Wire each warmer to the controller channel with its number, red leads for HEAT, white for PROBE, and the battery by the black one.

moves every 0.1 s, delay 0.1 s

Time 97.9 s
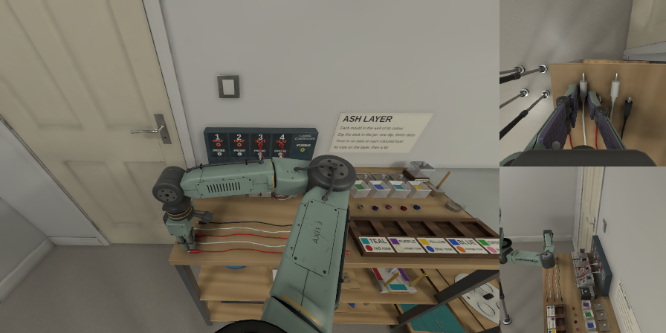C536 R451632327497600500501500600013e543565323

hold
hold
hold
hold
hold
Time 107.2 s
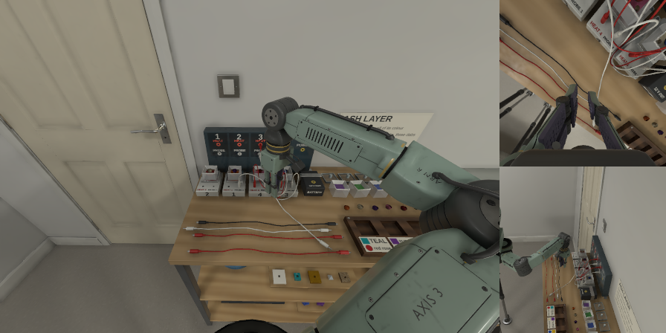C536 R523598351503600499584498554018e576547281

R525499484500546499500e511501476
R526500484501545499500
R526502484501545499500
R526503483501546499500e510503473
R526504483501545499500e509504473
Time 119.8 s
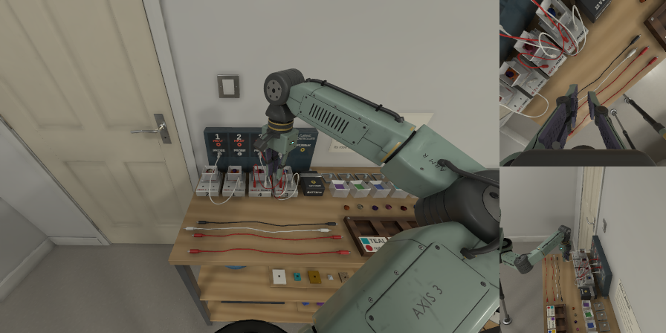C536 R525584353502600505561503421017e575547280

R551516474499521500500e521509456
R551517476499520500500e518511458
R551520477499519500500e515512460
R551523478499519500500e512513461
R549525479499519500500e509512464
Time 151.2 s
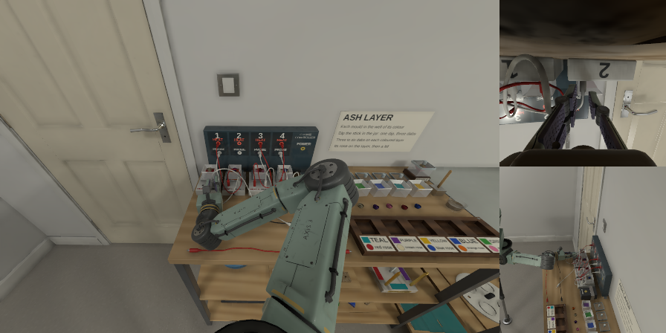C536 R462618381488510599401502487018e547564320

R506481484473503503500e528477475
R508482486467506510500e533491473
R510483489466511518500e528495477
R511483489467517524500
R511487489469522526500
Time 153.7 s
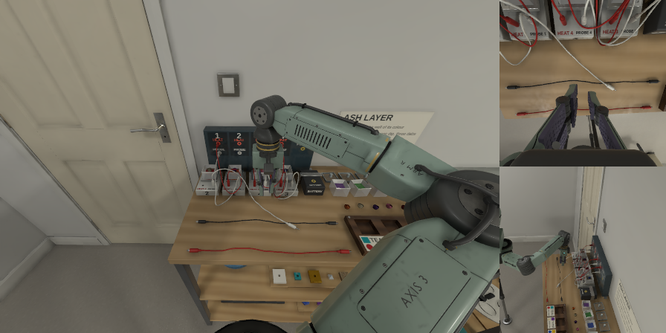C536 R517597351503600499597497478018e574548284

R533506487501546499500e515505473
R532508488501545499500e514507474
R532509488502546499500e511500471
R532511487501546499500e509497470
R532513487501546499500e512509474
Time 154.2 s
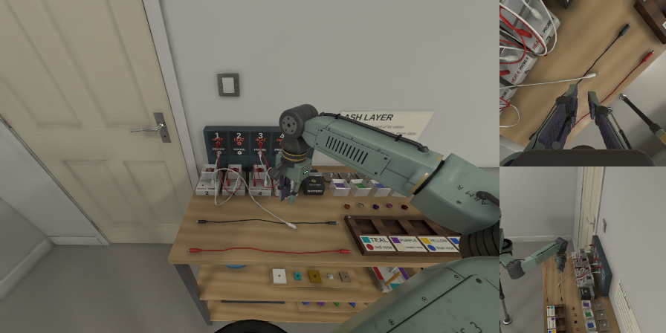C536 R534601345503600499549497413018e580548269

R531517488501546499500
R529520489501546499500
R524522490501543499500
R518523492501538499500
R512521496501529499500e501499490
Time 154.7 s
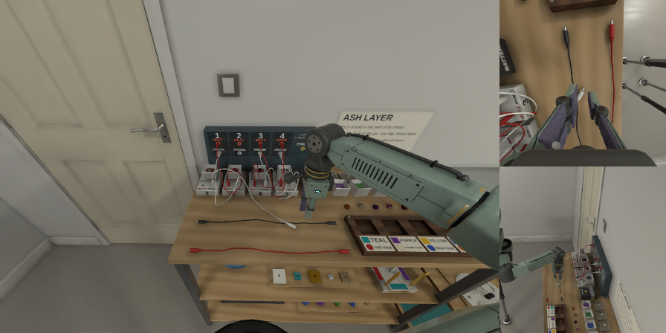C536 R548612339503600498473499404018e584551258

R506516498501520500500e500498495
R502509499501511500500
hold
hold
hold
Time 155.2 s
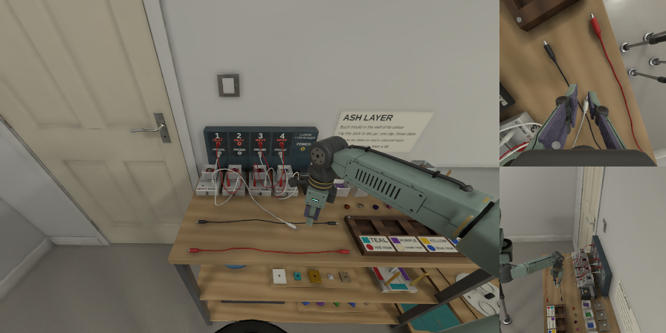C536 R550617338503600499455500411018e584551257

R491500504500501500500
R482502507500502500500
R476505510500504500500
R475509510500506500500
R476515509500507500500
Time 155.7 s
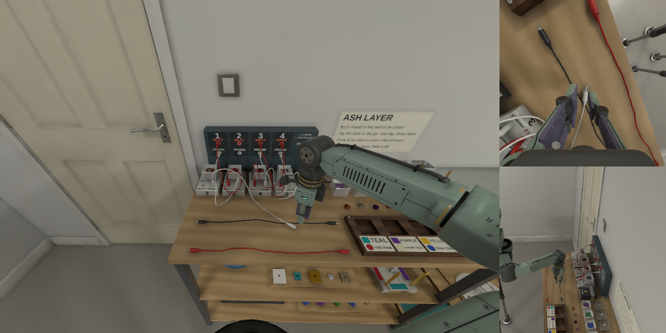C536 R541619342503600498450500414018e583551264

R480521507500507500500
R487523505e498506514
R494521502e499505508
R498516501
R499511500
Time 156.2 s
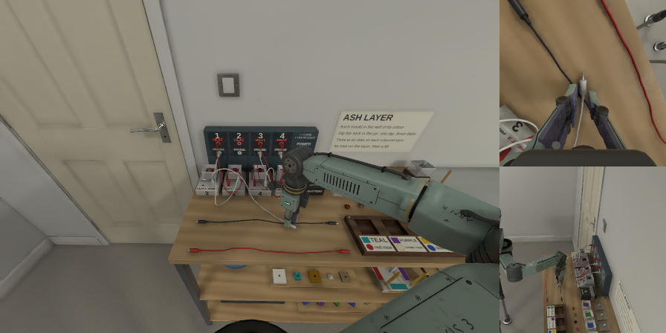C536 R535630344503600498444500417018e582553271

R500505500
hold
hold
R500503500500500500483
hold
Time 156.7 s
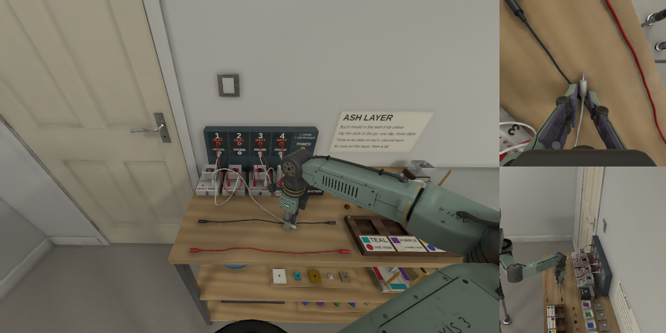C536 R535630345503600499444501417017e582554271

hold
hold
hold
hold
hold
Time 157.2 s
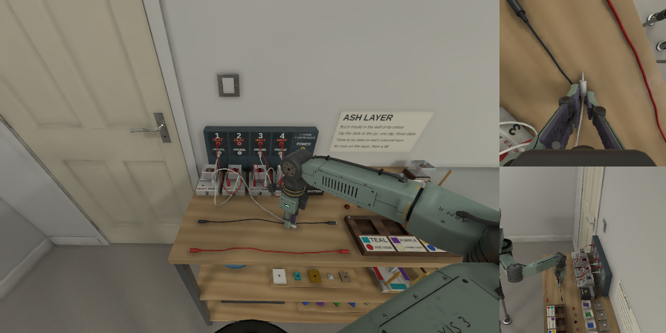C536 R535630345504600499444501417011e582554271

hold
R499488499
R498472501
R495456506500496500500
R491449511499491500500e495495511
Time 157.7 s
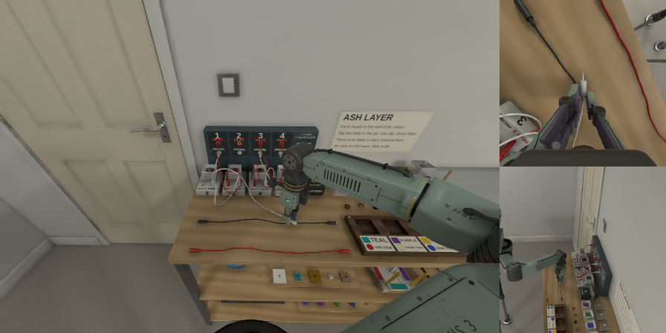C536 R533617346503600499448501415011e581550271

R487449517500483500500e493499519
R484455521500476501500e490497523
R481462523500472501500e486494527
R480468525500470500500e485496529
R480474526501468500500e484498529
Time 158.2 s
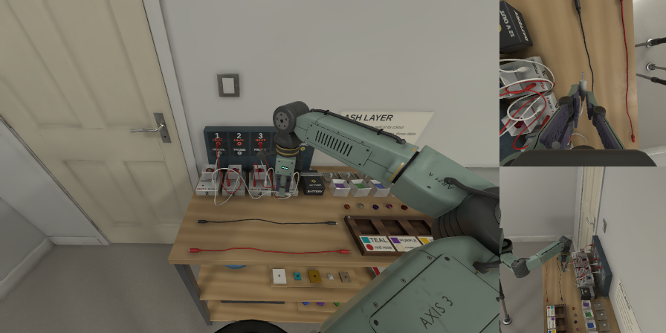C536 R525597356502600500485500401011e575549283

R479478527501467500500e482499530
R478481528502467500500
R478485528502468499500
R478488528502468499500
R478490529502467499500e478502528
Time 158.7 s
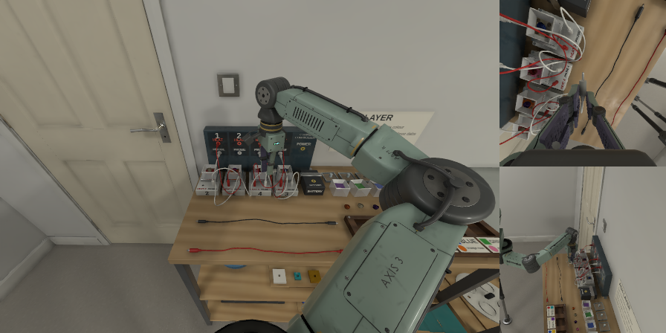C536 R513587372502600503549502413011e565550299

R478493529501467499500e476497524
R478496530501467499500e475498523
R477499531502467499500e475502523
R477501531502467499500e474505524
R477505531502468498500e473507523
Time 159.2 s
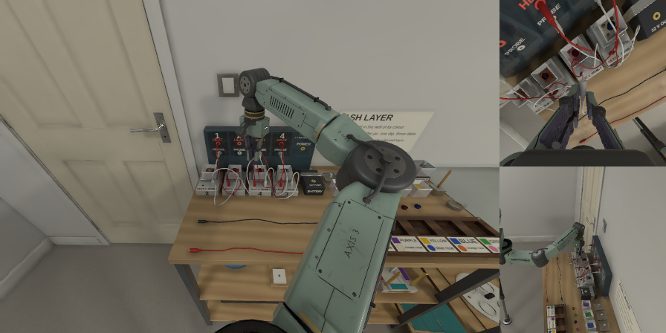C536 R502586387501600505587502450011e551550312

R477508533503468498500e472509523
R477515534503470498500e472512522
R478521534502472498500e471514521
R481528531502482499500e476516517
R486532527502492500500e481517514
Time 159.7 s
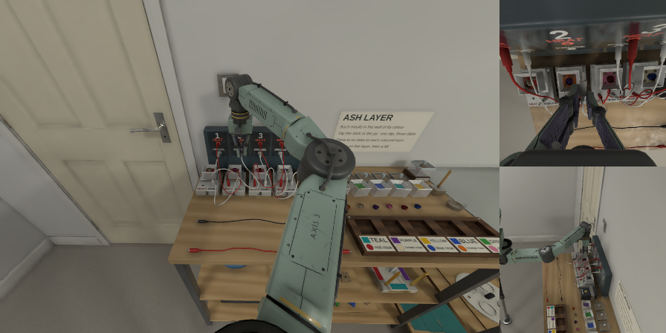C536 R490596405500600509600500499011e536556324

R492529518
R497522510
R499512504501500500500
hold
hold
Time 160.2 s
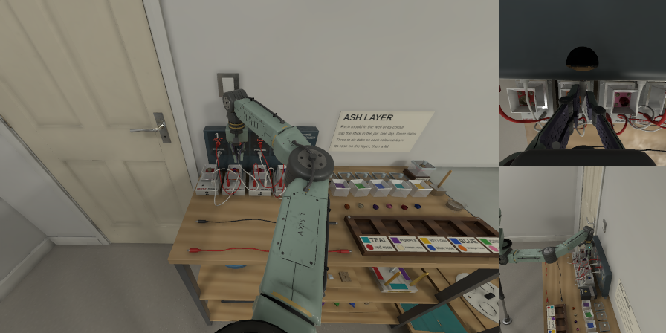C536 R488604409500600510600500499011e533561327

R501500500
hold
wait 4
R501500501500499500500
R501500503
R500500504500499500500
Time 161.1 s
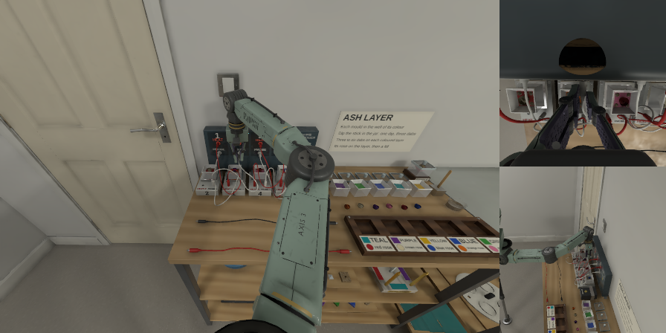C536 R489604410500600510600500500011e532561327

R500501504
R500500504
R500500505
R500499507
R500499509
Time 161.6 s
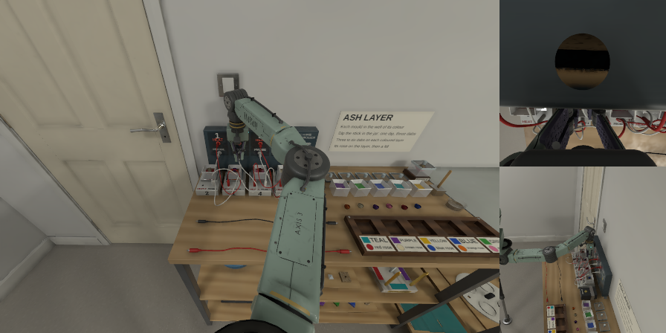C536 R489604412500600510600500501011e529562328

R500499510
R500499509
R501499509
R501500508
hold
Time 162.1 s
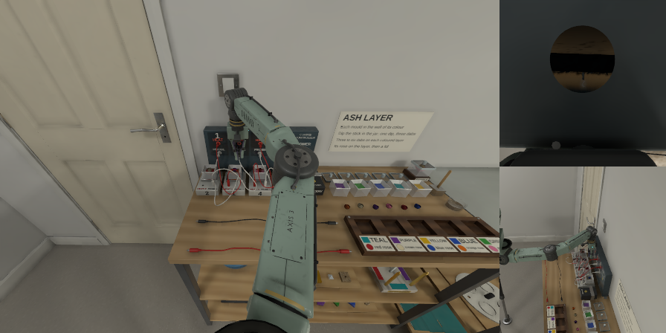C536 R489604415500600508600500501011e525562330

hold
R500500503
R500500501
R501500499
R501500498
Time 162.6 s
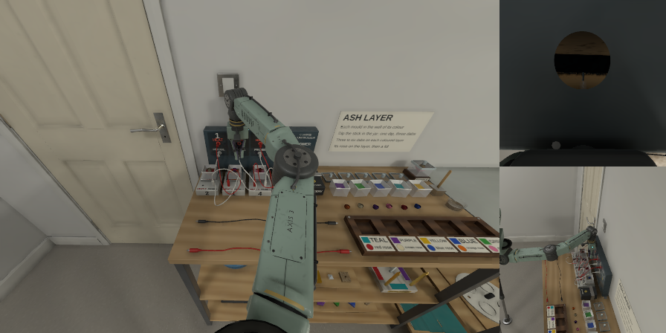C536 R489604415500600509600500501011e526562329

hold
hold
R500499498500500500510
R500499498500500500509
hold
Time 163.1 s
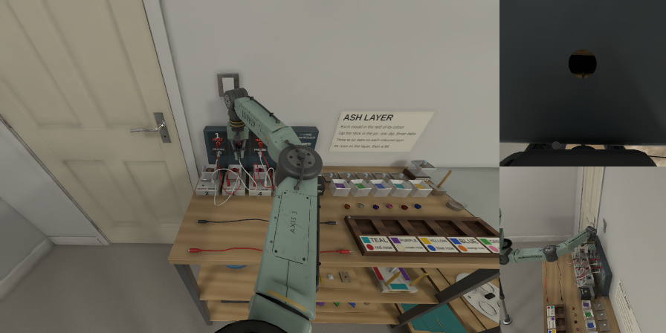C536 R489604414500599510600500501016e528562329

hold
hold
hold
R500487498
R501472494e498483497
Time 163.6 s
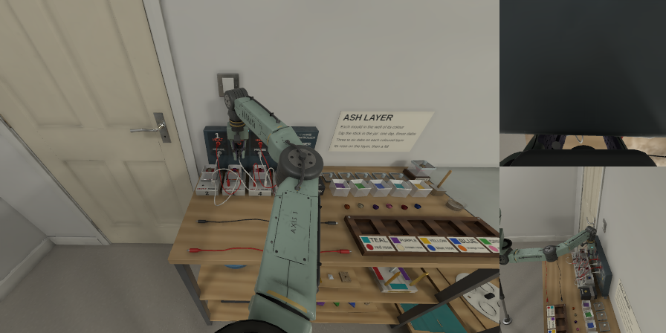C536 R489600413500600510600500501020e528561328

R502458485500500500497e504476492
R505453476500500500497e512475488
R509458466e524478484
R515465458499502500500e534481478
R521476454498508500500e539486474
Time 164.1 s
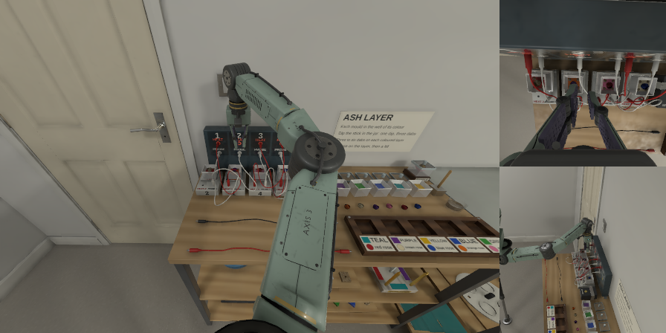C536 R492581400500599510600500500017e537550321

R525485453498514501500e542489470
R529491452498519502500e543492467
R531496454498521502500e540495466
R533500456498522502500e538498465
R534503458498522501500e535499464
